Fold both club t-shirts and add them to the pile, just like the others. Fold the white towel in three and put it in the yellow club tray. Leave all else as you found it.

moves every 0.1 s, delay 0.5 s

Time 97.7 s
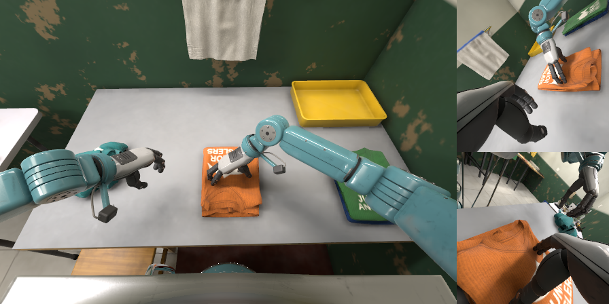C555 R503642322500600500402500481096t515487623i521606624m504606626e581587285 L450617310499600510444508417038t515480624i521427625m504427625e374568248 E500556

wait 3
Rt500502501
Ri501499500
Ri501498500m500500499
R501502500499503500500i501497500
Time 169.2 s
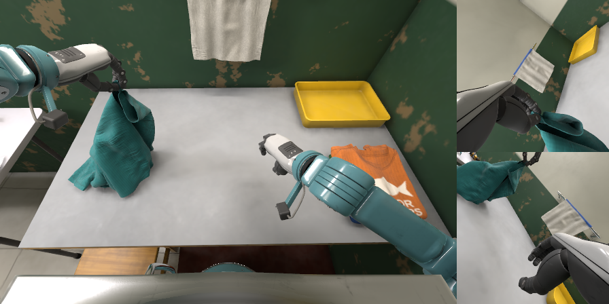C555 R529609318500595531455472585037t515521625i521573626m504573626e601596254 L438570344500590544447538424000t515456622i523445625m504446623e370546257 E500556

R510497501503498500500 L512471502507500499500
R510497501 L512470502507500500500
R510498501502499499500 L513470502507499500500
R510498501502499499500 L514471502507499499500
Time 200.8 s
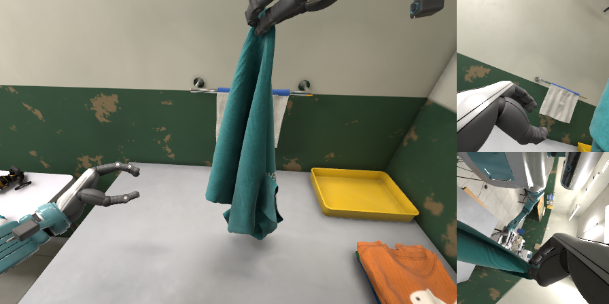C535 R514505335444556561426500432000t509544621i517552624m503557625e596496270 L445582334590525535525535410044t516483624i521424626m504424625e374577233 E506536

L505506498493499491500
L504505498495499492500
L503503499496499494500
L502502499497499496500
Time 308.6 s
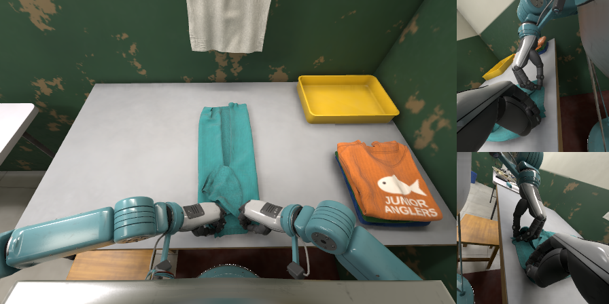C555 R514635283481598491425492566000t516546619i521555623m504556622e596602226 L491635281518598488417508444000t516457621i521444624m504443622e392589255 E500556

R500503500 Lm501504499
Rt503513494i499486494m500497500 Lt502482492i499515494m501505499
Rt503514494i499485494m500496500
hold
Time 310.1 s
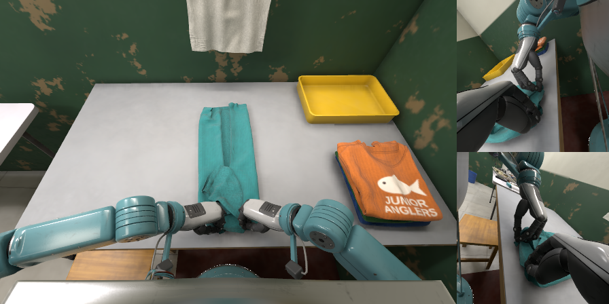C555 R514635283481598491425492566000t515548621i522553624m505551622e595603226 L492635281518598489417509444000t516455621i523449624m504445624e393589255 E500556

hold
R501501500 L499501500m501507497
R501498501 L498499501
R501493503 L498494503t503481491
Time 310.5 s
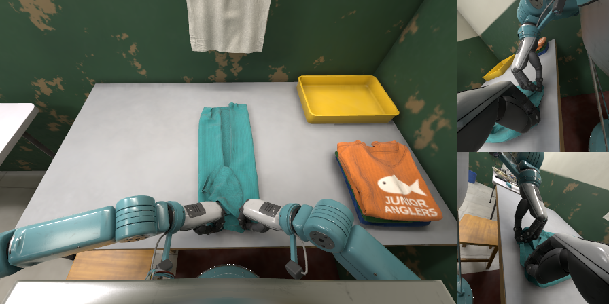C555 R514635283481598491425492566000t515548621i522553624m505551622e595603226 L492635281518598489417509444000t515455622i518447625m504446624e393589255 E500556

R501487506t503514493 L498488506501500500500
R501482509501500500500 L499482508
R501478511m500497499 L498478510
R501476513501499500500 L498475513501499500500
R501479512t500493505i499498501m499500503 L498479513
R501489506 L499489507
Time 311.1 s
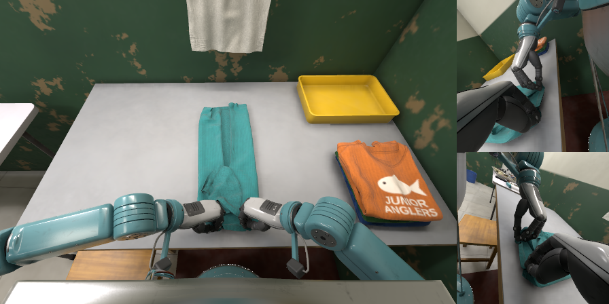C555 R514633284482598491425492566000t515550620i522553624m505551622e595603227 L491633282518598488417508444000t515455622i518447625m504446624e392588255 E500556

Ri499496501m500499502
Rt501506498i498491497m500497499
R500500500t501505498i499493497m500498499 L500500500
Rt501501499i499496498
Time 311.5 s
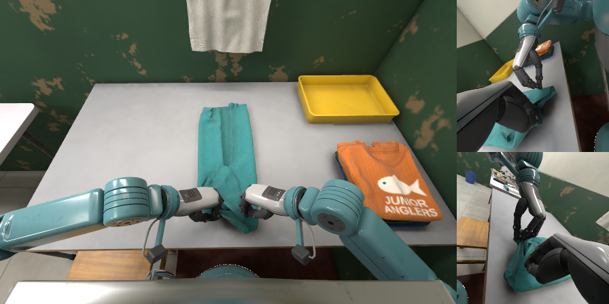C556 R515624289482598492425491565000t515550620i522553624m505551623e595603234 L491624287518598490418509444000t515455622i518447625m504446624e392586260 E500556

Rt501501500
hold
Rt501501499i500497499m501500500
R500500500500499500500t500497500i500500499m500502500 L500502499
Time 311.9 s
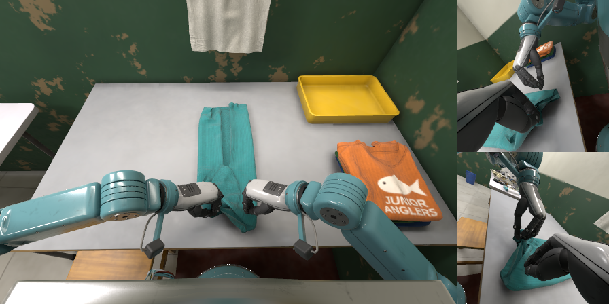C555 R515622290482598492425491565000t515545624i521553626m504550625e595603236 L490622288518598490418509444000t515455622i518447625m504446624e391584261 E500556

R501500499500498499500t500493500i500503500m500506500 L500504498
R502501499500497499500t500488501i500508500m500511501 L500505497
R502501498500496499500t500493500i500505500m500506500 L500506497
R502501498500496499500t500491500i500508500m500508500 L500507496499500500500
R502502498500496498500t500496500i500503500m500503500 L501507496
R502502498500496498500t501492500i500507500m500508500 L501507496
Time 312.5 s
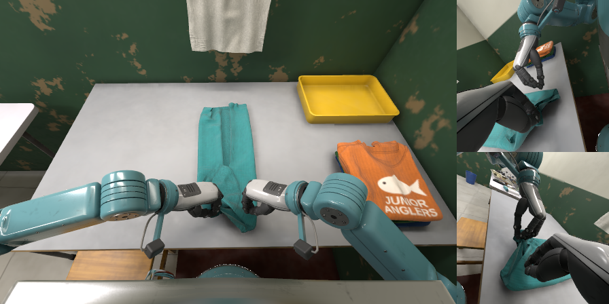C555 R515622290482598492424491565000t515544623i522553626m504551625e595603237 L490622288518598490418509444000t515455622i518447625m504446624e391585261 E500556

R502502498501497499500t501496500i500503500m500504500 L501507496500501500500
R501502499501497499500t500492500i500508500m500508500 L500507496
R501502498500496499500t500490500i500510500m500510500 L500506495
R501503498500496499500 L500507495
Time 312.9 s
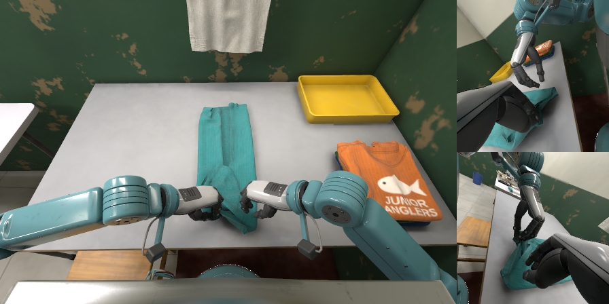C555 R516622289484598491421492561011t514534624i521560625m504559625e596602238 L490625286518598490418509444000t515455622i518447625m504446624e391585260 E500556

R501504497501496499500 L501507496
R501505497501496500500 L501507496
R501506497501496500500 L501506496
R501507497501496499500 L501506495
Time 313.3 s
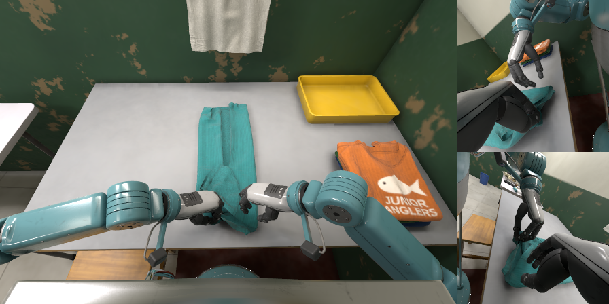C555 R516623288486599491418494557024t515527624i521566625m504566625e597602239 L491628285518598489417509444000t515455622i518447625m504446624e392586258 E500556

R501506497501497499500 L501506496
R500504499501498500500 L500504497
R500503499 L500502499
R500501500500499500500
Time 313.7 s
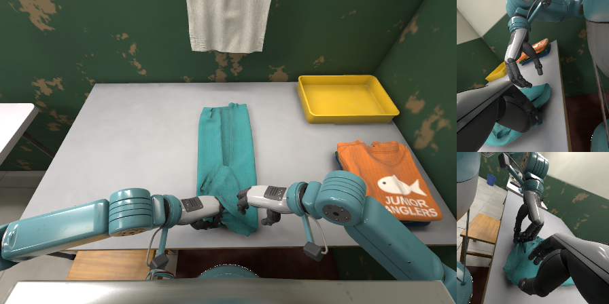C555 R517625287488599491414494551041t515519624i521575625m504575625e599601239 L491631283518598489417509444000t515455622i518447625m504446624e392587256 E500556

R500500500 L500501500499500500500
hold
L500500500
hold
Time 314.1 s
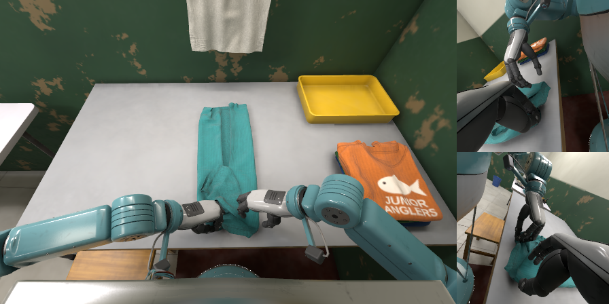C555 R517627286489599493412494547042t515519624i521575625m504575625e600600239 L491633281518598489417509444000t515455622i518447625m504446624e392588255 E500556

R499503499
R498510498
R497514497
R497516497
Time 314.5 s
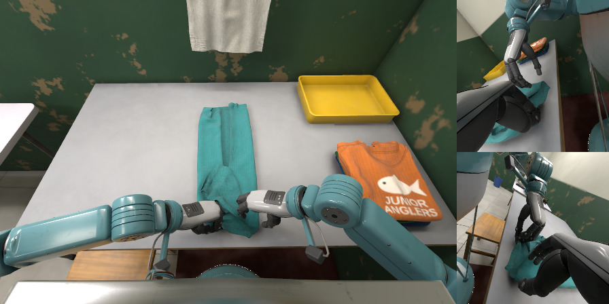C555 R517628286489599492412494547042t515519624i521575625m504575625e600600239 L491633281518598488417508444000t515455622i518447625m504446624e392588255 E500556

R498513498
R499508499
R499504499
R500503499
R500503499
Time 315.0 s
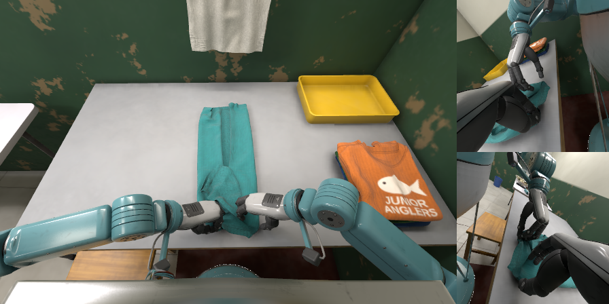C555 R517631285489599492412494547042t515519624i521575625m504575625e600600237 L491633281518598488417508444000t515455622i518447625m504446624e392588255 E500556

hold
R500503499
Rm500501501
hold
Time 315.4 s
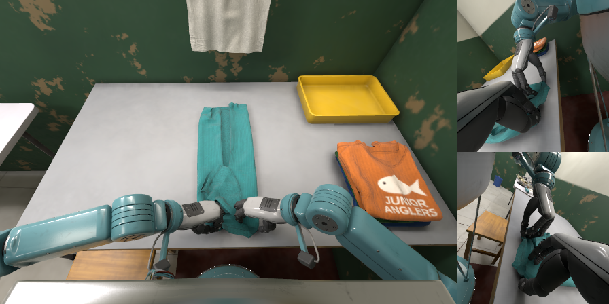C555 R516635285489599493412494547041t515519624i521575625m504575625e599601236 L491633281518598488417508444000t515455622i518447625m504446624e392588255 E500556

Rt500500501m500502502
R500503500t500502501i500498500m500501501
Rt501507499i499495499m500499500
R499503500t501514497i499491498m500496499
R498503500t501520495i499487497m500494498
R498503500t502524493i500484496m500491498
R499502501t501517495
R499502501t501511497i500492498m500493500
R499503501t500503500i500496500
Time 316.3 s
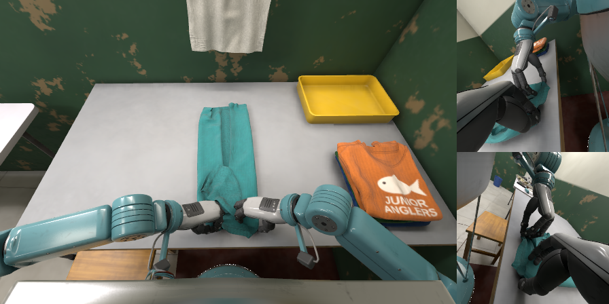C555 R516635285489599493412493547039t515519625i521573625m504574625e599601236 L491633281518598488417508444000t515455622i518447625m504446624e392588255 E500556

R499503501
R499503501t500501501i500497500m500498501
Rm500498501
R499503501t500500501i500498500m500499502
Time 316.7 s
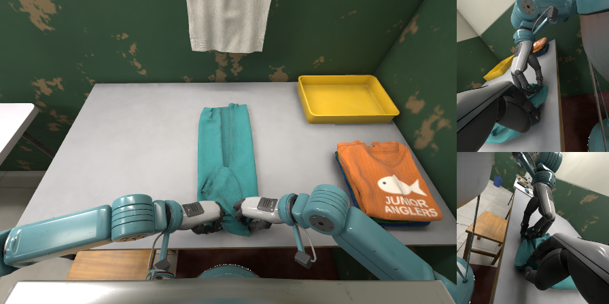C555 R515635285489599493412493547005t517542619i521558622m504566622e598601236 L491633281518598488417508444000t515455622i518447625m504446624e392588255 E500556

Rt500502500i500497500m500499502
R499503501t500502500
Rt501507498i499495499m500498501
R499503501
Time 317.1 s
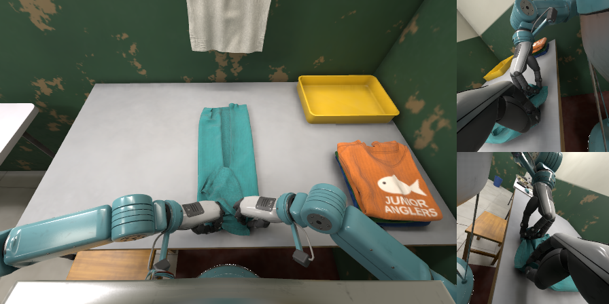C555 R514635286489599493412493547003t516542620i521557623m504562622e597602237 L491633281518598488417508444000t515455622i518447625m504446624e392588255 E500556

R499503501t501512495i499491497m500497500
R499503501m500497500
Rt502517493i500488495m500496499
R499503500t502519492i500487495m500495499
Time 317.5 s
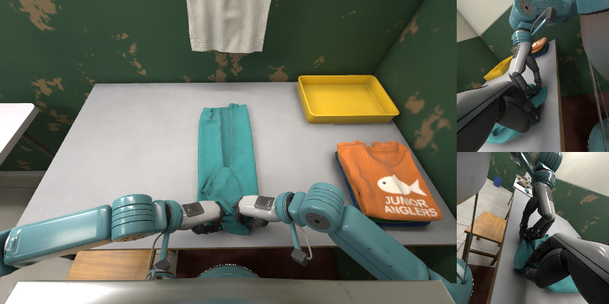C555 R513635286489599493412493546002t516540622i521556624m504559623e596602237 L491633281518598488417508444000t515455622i518447625m504446624e392588255 E500556

hold
R500503500t502520492
Rt502520491i498486494m501494499
hold
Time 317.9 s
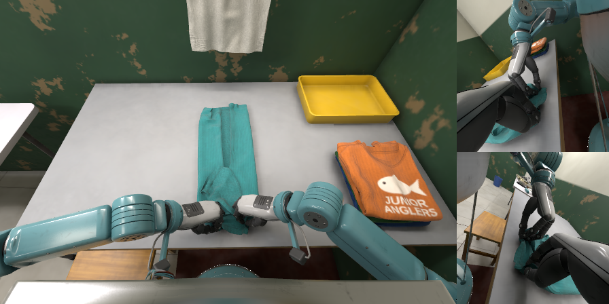C555 R513635286489599493412493547001t516540622i520555624m504557623e596602238 L491633281518598488417508444000t515455622i518447625m504446624e392588255 E500556

Rt502521491i499485494
hold
Rm500494498
Ri498485493
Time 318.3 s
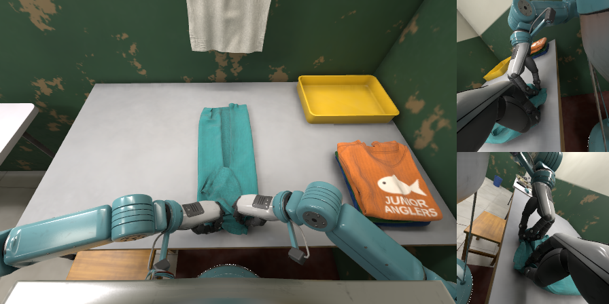C555 R512635287489599493412493547000t516541622i522555624m504556623e595603238 L491633281518598488417508444000t515455622i518447625m504446624e392588255 E500556

Rt502522490i498484493
Rm500494498
R501503500
hold
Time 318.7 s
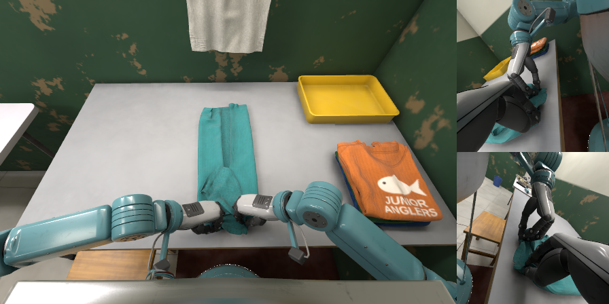C555 R512635287489599493412493547000t517541623i522555625m504555623e595603238 L491633281518598488417508444000t515455622i518447625m504446624e392588255 E500556

Rm501494498
hold
hold
hold
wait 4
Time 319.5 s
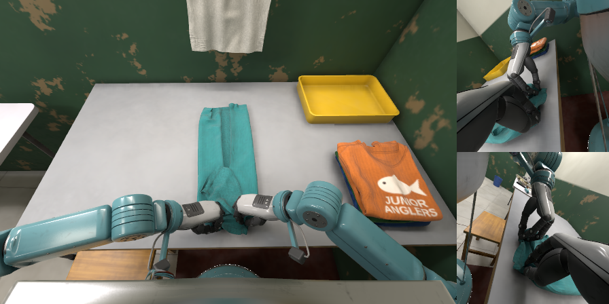C555 R512635287489599493412493547000t517541623i523555625m505555623e595603238 L491633281518598488417508444000t515455622i518447625m504446624e392588255 E500556

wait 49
R501502500 L500498501
R501499501 L500496502
R500495502 L500492503501500500500
R500490504m500493497 L500488504
R500485507500501500500 L500483507
R500482509501501500500 L500480510
R499479512 L500477512501499500500
R499477513501500500500 L500475514
R500476515501501501500 L499475517502500500500
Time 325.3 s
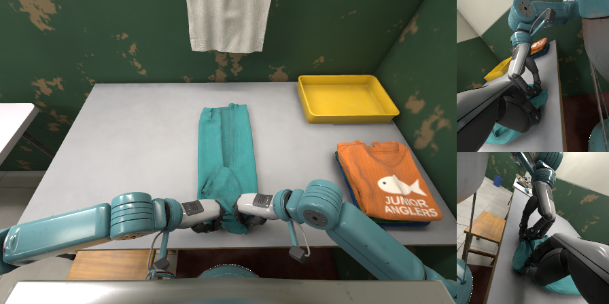C555 R512634287489599493412494547000t517541623i523555625m505555624e595603239 L491632282518598489417509444000t515455622i518447625m504446624e392588255 E500556

R500477517501501501500 L499476518502500500500
R499478519501501500500 L499476519
R499479519501501500500 L500477520501499500500
R500480520502501501500 L499479522502499500500
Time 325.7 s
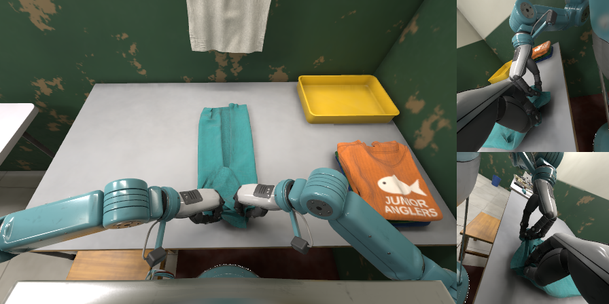C555 R512627291489599494412493547000t517541623i523555625m504554624e594602244 L491623286518598490418509444000t515455622i518447625m504446624e392586260 E500556

R499481521502501501500 L499480523502499500500
R499482522502501500500 L499481524502500500500
R499484523502501500500 L500482525502500500500
R499485524502501501500 L500483526503499500500
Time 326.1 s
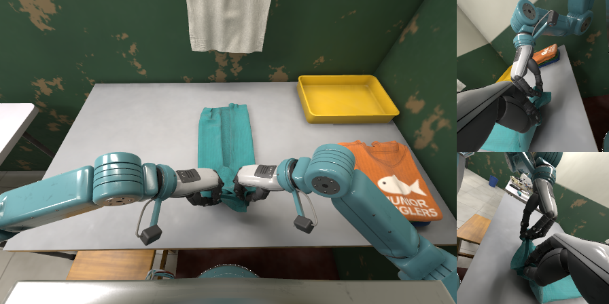C555 R512617298488599495413492548000t517541623i523555625m504554624e592601253 L491613293518598492418510444000t515455622i518447625m504446624e393582267 E500556

R500486525502501501500 L499485526503499500500
R500487525502502501500 L499487527503499500500
R499489525 L499488528
R499490526502501500500e490494515 L499490528502499500500
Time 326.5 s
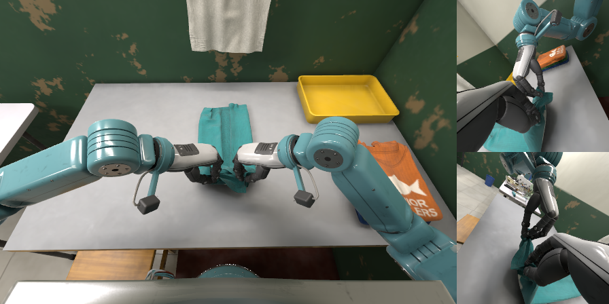C555 R512608307488599498414490549000t517541623i523555625m504554624e589599262 L490604303518598495418512443000t515455622i518447625m504446624e394578273 E500556

R499491527503501500500 L499491529503499499500m501508496
R499493527503502501500 L499493530504499499500
R499495528502502501500 L499495530503499500500e506492510
R499498528502502501500 L499497530503499500500
